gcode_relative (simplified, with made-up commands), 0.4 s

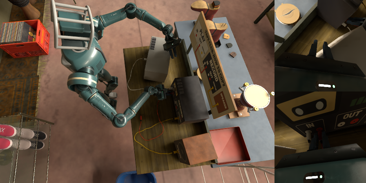R 639 -177 56, 80 11 -58, 12 -99 -1, 13. L 668 92 163, 35 -53 -78, -84 -55 0, 20. Base. Camera 385 -591 1215, 0 35 -94, 100 1 0

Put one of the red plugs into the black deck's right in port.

T1 G91 G1 X12.1 Y2.2 Z0.0 A0.1 B-0.9 C0.0 S0.4
T2 G91 G1 X0.0 Y0.0 Z0.0 A0.0 B0.0 C0.0 S20.3
